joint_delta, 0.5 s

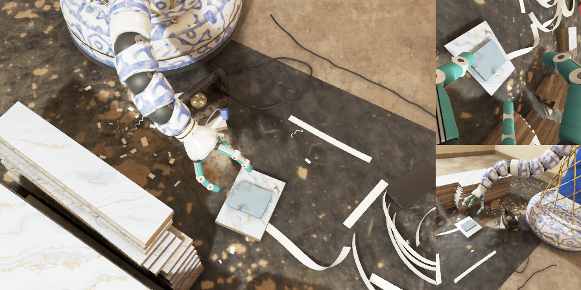R joints 50 -1 -1 22 41 -22 -11, 590 -418 169, 71 12 -69, 49 -79 36, 104, tips 0 -60 147, 52 30 147, -52 30 147. Torso joints 191. Camera 944 -930 1404, -30 39 -87, 82 57 -3

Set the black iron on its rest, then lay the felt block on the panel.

done
